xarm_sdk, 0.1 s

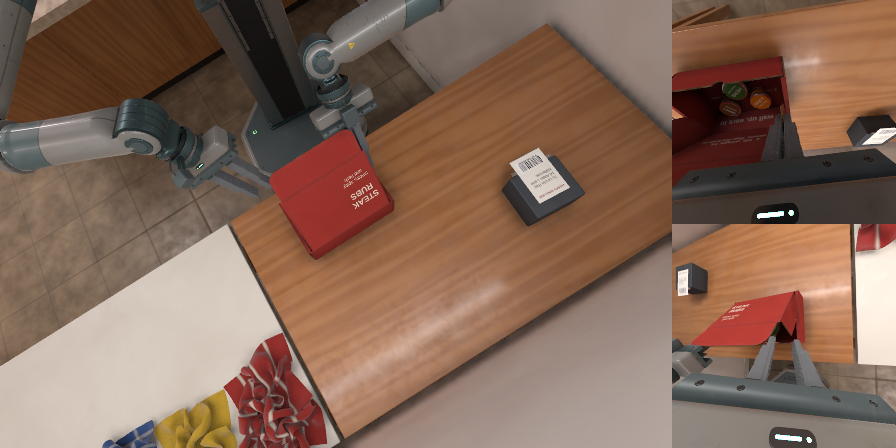R 581 -140 214, 26 36 -90, -7 -92 -39, 32. L 604 93 132, 53 4 -85, -12 99 -3, 3. Base. Camera 957 -9 922, -30 -3 -95, 41 90 -16
right.set_servo_cartesian([580.5, -140.1, 213.9, -156.3, -12.0, -9.8])
right.set_gripper_position(211)
left.set_servo_cartesian([603.9, 93.5, 131.7, -178.1, 32.1, -172.2])
left.set_gripper_position(19)
base.move(0.0, 0.0, 0.0)

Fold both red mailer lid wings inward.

right.set_servo_cartesian([578.0, -148.3, 231.6, -147.7, -2.8, -10.9])
left.set_servo_cartesian([603.9, 93.9, 129.8, -177.9, 31.8, -172.5])
left.set_gripper_position(33)
base.move(0.0, -0.1, 0.0)
